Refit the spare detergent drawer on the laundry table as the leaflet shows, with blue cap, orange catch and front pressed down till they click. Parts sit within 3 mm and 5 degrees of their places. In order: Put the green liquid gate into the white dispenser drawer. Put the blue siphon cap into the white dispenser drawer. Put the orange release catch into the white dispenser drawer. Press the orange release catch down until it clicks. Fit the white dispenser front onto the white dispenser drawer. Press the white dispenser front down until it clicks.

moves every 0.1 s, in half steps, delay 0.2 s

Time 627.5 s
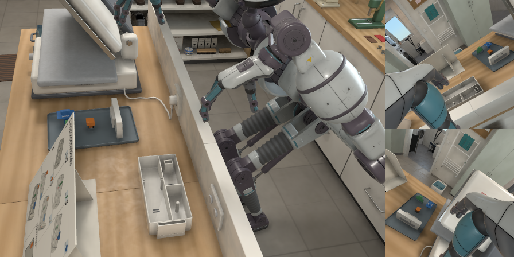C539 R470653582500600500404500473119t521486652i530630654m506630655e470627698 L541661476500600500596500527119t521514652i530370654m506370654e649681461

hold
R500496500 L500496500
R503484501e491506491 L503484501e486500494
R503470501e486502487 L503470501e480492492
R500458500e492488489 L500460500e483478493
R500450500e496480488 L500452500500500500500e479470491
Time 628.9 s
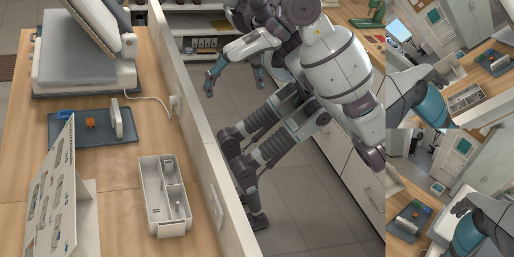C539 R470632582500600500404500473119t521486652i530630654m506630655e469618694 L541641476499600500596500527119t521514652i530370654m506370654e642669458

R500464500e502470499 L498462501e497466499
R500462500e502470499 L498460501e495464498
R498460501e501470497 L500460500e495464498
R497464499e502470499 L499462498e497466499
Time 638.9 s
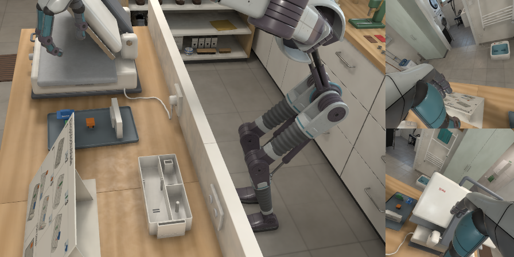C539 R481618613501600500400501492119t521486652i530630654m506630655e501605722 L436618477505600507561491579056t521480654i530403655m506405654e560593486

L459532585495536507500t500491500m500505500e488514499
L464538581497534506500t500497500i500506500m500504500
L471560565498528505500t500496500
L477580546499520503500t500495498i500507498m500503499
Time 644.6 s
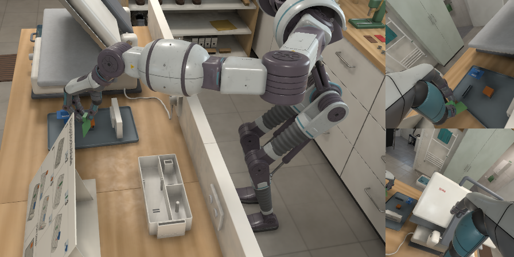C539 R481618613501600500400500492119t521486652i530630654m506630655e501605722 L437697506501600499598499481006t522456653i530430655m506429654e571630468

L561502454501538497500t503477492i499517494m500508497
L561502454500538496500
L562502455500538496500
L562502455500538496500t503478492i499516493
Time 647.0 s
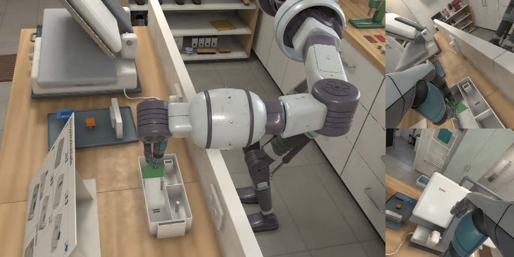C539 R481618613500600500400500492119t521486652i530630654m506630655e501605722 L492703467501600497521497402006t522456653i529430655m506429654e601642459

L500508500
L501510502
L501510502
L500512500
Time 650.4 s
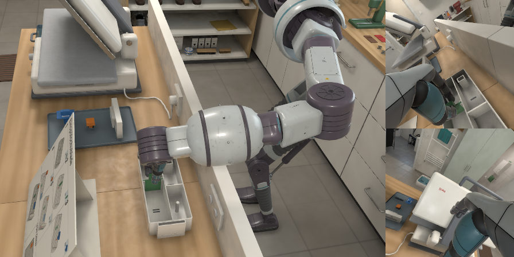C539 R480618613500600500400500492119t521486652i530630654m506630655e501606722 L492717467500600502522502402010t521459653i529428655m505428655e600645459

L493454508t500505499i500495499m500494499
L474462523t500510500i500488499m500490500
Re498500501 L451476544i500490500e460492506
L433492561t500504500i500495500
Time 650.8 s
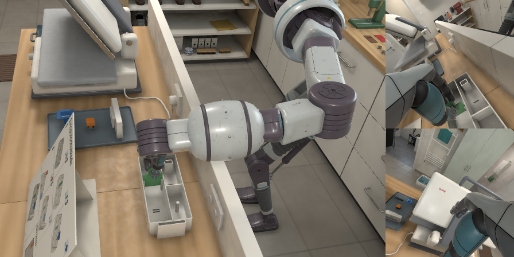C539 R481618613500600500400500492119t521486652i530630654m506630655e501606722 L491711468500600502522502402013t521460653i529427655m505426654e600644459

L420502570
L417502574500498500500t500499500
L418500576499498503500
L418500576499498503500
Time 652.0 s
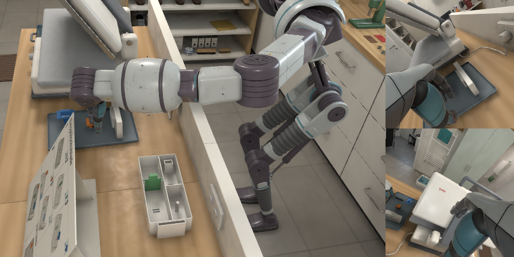C539 R480618613500600500400500492119t521486652i530630654m506630655e501606722 L441708513501600501524501403028t521467653i530418654m505418655e552637477

L417502574498498501500
L421502572
L427500566499498503500
L445500550
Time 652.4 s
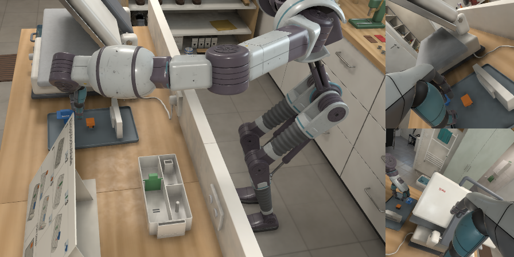C539 R481618613500600500400500492119t521486652i530630654m506630655e501606722 L423709529501600501525501403028t521467653i530418654m505418655e534638490

L464500530
L484498513
hold
L501500497
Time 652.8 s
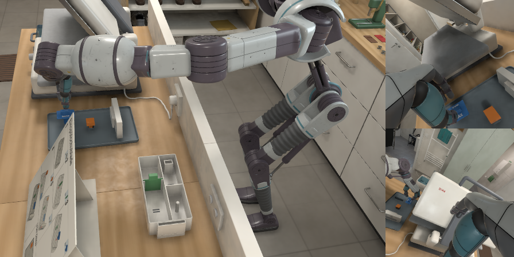C539 R480618613501600500400501492119t521486652i530630654m506630655e501606722 L411709541500600501526501403028t521467653i530418654m505418655e522639503

hold
L500502500
L500510500
L500522500500498500500
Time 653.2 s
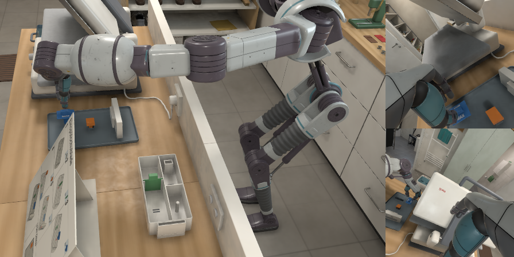C539 R481618613500600500400500492119t521486652i530630654m506630655e501606722 L410709541500600501526501403028t521467653i530418654m505418655e522639503

L500534500
L500542500t500499500i500501500m500503499
L500538500t500496500i500504500m500506499
L500528500
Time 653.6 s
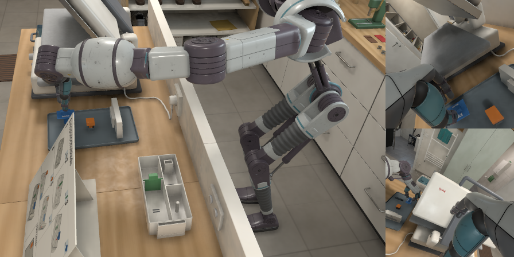C539 R481618613500600500400500492119t521486652i530630654m506630655e501606722 L410713541500600501527501404028t521467653i530418654m505418655e522641503

L500514500t500496500i500504500m500504500
Lt500497500i500504500m500504500
Lt500497500i500504500m500504500
Lt500496500i500505500m500504500
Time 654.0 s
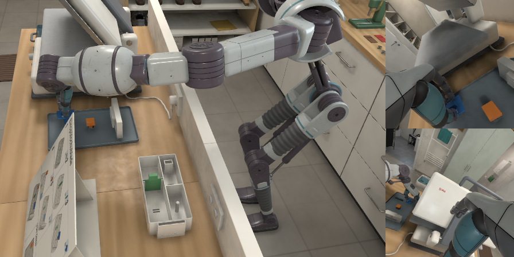C539 R480618613500600500400500492119t521486652i530630654m506630655e501606722 L410720541500600501527501404019t521463653i530422654m505424654e522645503

Lt500496500i500505500m500504500
Lt500496500i500505500
Lt500501500i499500500m501500500
Lt501487496i499508497m501503498
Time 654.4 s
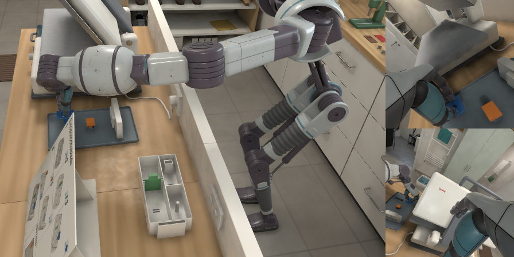C539 R481618613500600500400500492119t521486652i530630654m506630655e501606722 L410719541500600501527501404010t522459653i530427655m505428654e522644503

Lt503474490i499516493m501507496
Lt504466485i500522490m500511495
hold
Lt504467486i499522490m500512495
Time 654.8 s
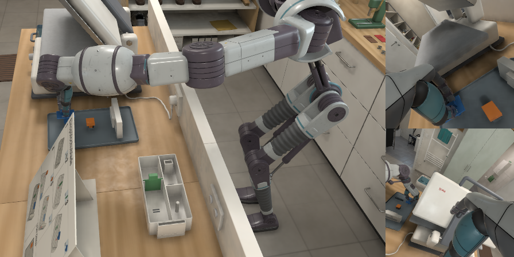C539 R481618613500600500400500492119t521486652i530630654m506630655e501606722 L410719541500600501527501404006t522456652i529429654m506429654e522644503

L502500499
Lt504468486i496520491
Lt504469487i495518492m501512495
Lt504471488i495517492m501511495
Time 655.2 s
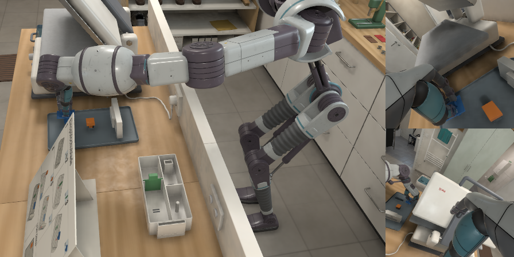C539 R480618613500600500400500492119t521486652i530630654m506630655e501606722 L410719541499600501527501404005t522456652i534431654m505429654e522644503

L500494500t503473489i497517493m501510496
L500484500t503474490i499517493m501509496
L500464500
L500444500t503475490i499516493
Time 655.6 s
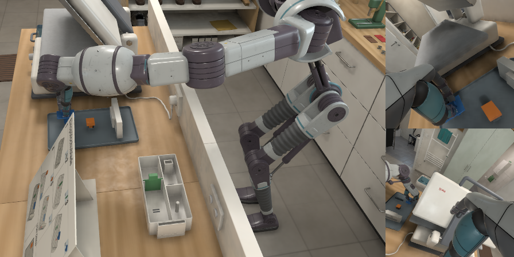C539 R480618613500600500400500492119t521486652i530630654m506630655e501606722 L410719541500600501527501404006t522456652i530430654m505430654e522644503

L508430494499496498500
L520428482499490498500t503475491
L539442463500482500500
L559464441501474502500t503474490i499517493
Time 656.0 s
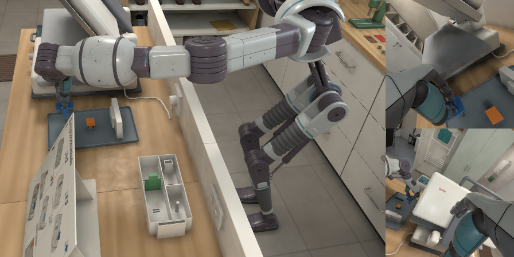C539 R480618613501600500400501492119t521486652i530630654m506630655e501606722 L411708540500600500528500404006t522456652i530430654m506430654e523639502

L573484429503468501500
L578494425502466499500
L579500426502464499500
L579500428500464500500
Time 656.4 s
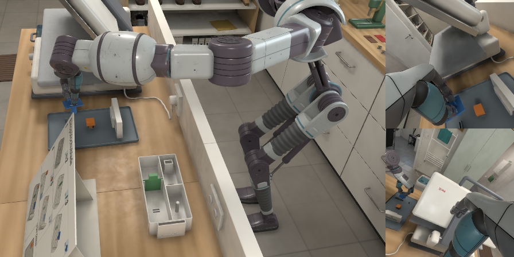C539 R480618613501600500400501492119t521486652i530630654m506630655e501606722 L423699529499600500545500411006t522456652i529430654m506430654e540631486

L579500428500466500500
L579498426502466499500
L579500426502464499500
L579500426500464500500
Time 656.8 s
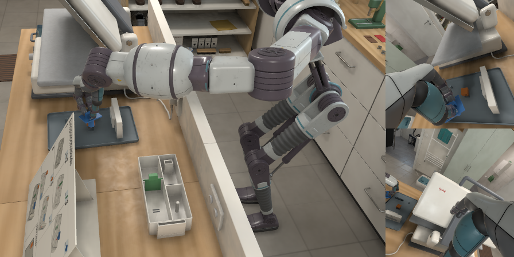C539 R480618613501600500400501492119t521486652i530630654m506630655e501606722 L440699513499600500568500426006t522456652i529430654m506430654e564629471

L579500426500466500500
L577500427500466500500
L577500427500466500500
L579500428499466498500
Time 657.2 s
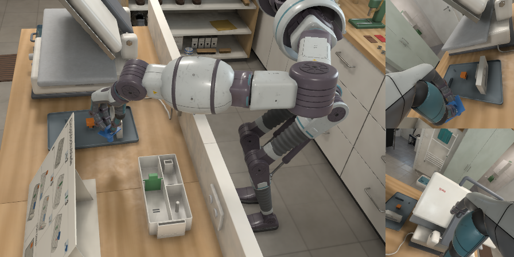C539 R481618613501600500400501492119t521486652i530630654m506630655e501606722 L457699497499600500585501447006t522456652i529430654m506430654e589633462

L579502428499464498500
L577500427500464500500
L579500426499466498500
L579500426499466498500e585562507
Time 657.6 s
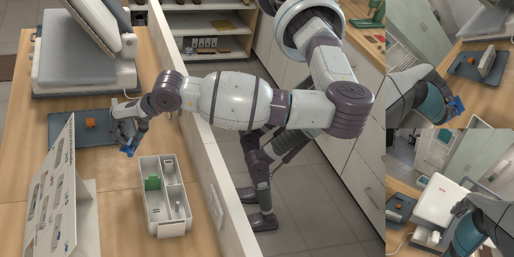C539 R481618613501600500400501492119t521486652i530630654m506630655e501606722 L475699481499600500596501472006t522456652i529430654m506430654e612644458

L577500427499464498500e581556511
L579500428499464498500e578552515
L578502429499466498500
L574508431499468498500
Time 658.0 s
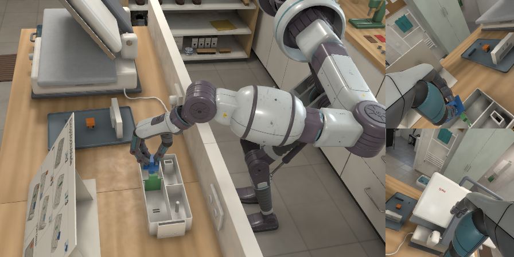C539 R481618613500600500400500492119t521486652i530630654m506630655e501606722 L492699465498600500600502499006t522456652i529430654m506430654e631658460

L558516444499474498500
L539528463499482498500
L521528480497490499500
L507522492
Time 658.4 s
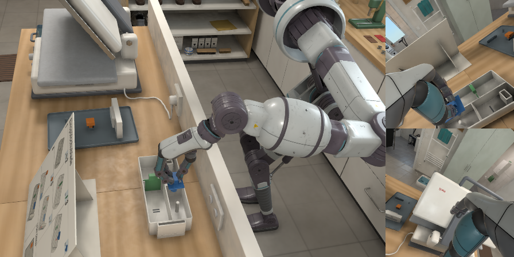C539 R481618613500600500400500492119t521486652i530630654m506630655e501606722 L507701451498600500597502523006t522456652i529430654m506430654e646669464

L501514497499500498500
hold
L500502500
hold
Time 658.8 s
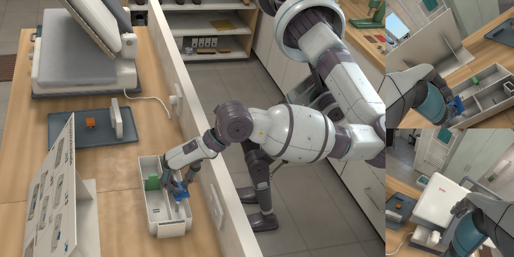C539 R480618613500600500400500492119t521486652i530630654m506630655e501606722 L510706448499600499596501527006t522456652i529430654m506430654e648671465

hold
L500500500500502500500
L498502501498506501500
L498504501498510501500
L498506501498512501500
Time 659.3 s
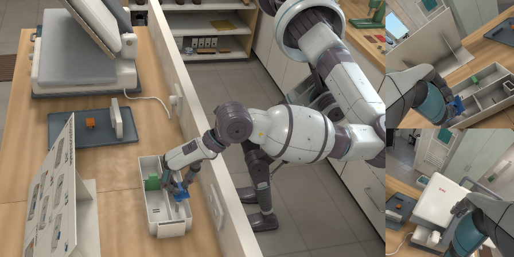C539 R481618613500600500400500492119t521486652i530630654m506630655e501606722 L510706448499600499597501526006t522456652i529430654m506430654e648671465

L498506501498508501500
L499508503500504500500
L501510502
L500510500e502492499
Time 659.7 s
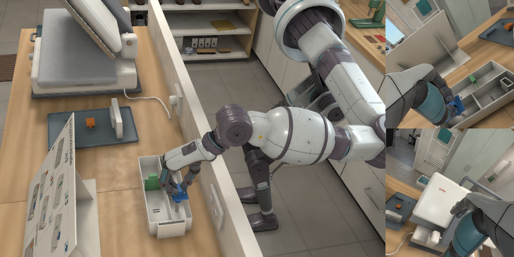C539 R481618613500600500400500492119t521486652i530630654m506630655e501606722 L510708449498600498598502519006t522456652i529430654m506430654e648671465

L499510498
L500510500
L500510500
L500510500
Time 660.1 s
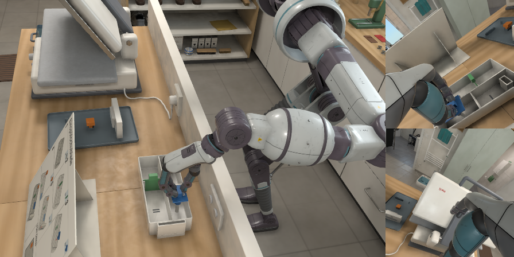C539 R481618613500600500400500492119t521486652i530630654m506630655e501606722 L510710449498600498598502519006t522456652i529430654m506430654e649670465

L500508500
hold
hold
hold
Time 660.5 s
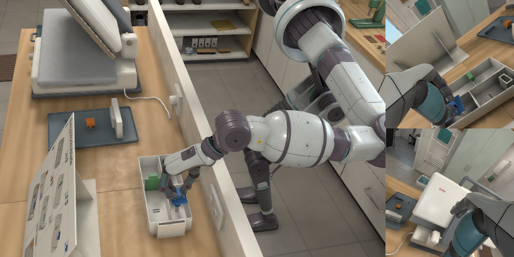C539 R481618613500600500400500492119t521486652i530630654m506630655e501606722 L510712449498600498598502519006t522456652i529430654m506430654e649671465

L500506500
L500512500
L500520500
L500526500
L500524500
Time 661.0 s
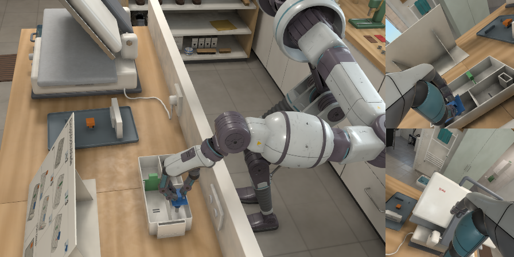C539 R481618613500600500400500492119t521486652i530630654m506630655e501606722 L510714449498600498598502519006t522456652i529430654m506430654e649671466

L502520499
L500518500
L500516500
L502520499
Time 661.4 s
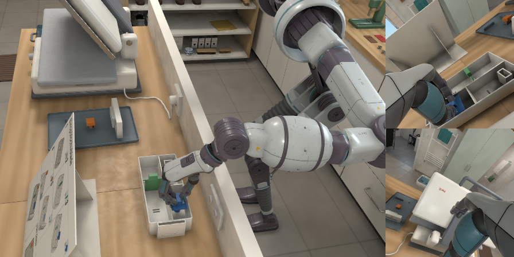C539 R481618613500600500400500492119t521486652i530630654m506630655e501606722 L510718449498600498598502519006t522456652i529430654m506430654e649671466

L502520499
Lt503473489i500518493
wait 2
L499516498t502486495i500509496m500505498
L499512498t500501500i499500500m500501500
L500506500i500499500m500499500
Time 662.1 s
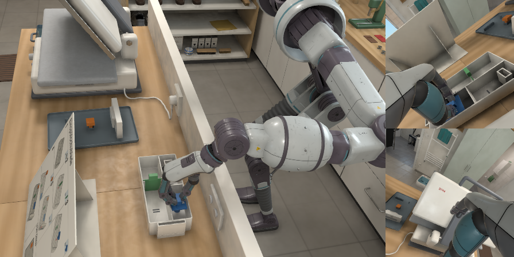C539 R481618614500600500400500492119t521486652i530630654m506630655e501606722 L510718449498600498598503519005t521456652i530430654m506430654e649672466

L500500500
L500494500t501500500i500499500m500499500
L500486500
L500468500t500503500i500496500m500496500
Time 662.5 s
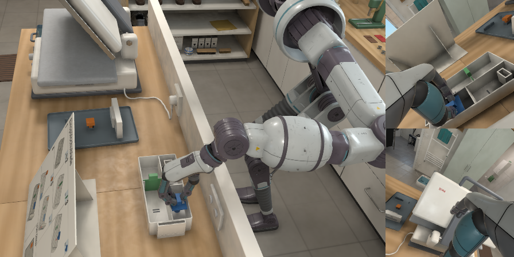C539 R480618613500600500400500492119t521486652i530630654m506630655e501606722 L510718449498600498598502519009t521458652i529428654m506428654e649672466

L497454504500502500500t500508500i500492500m500491500
L487456514500508500500t500511500i500489500m500488500
L474464528500514500500t500512500i500488500m500488500
L457482546499522498500i500490500m500490500e462466484
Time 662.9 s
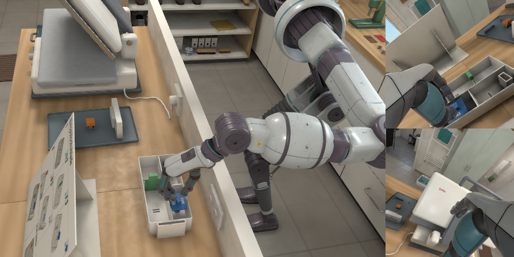C539 R481618613500600500400500492119t521486652i530630654m506630655e501606722 L509712449498600498598502518017t521461653i529424654m505424654e649672466

L441494563499530498500e448454480
L435500573502536499500
L433502574502536499500
L432500573500536500500
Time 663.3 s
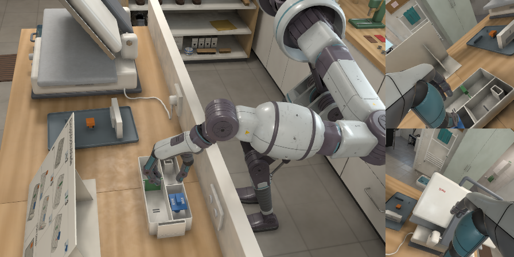C539 R481618613500600500400500492119t521486652i530630654m506630655e501606722 L501707459498600498600502502041t521473653i529411654m505411654e640665462

L435502573502536499500
L435502573503536501500
L433502574501538502500
L433500574500538500500
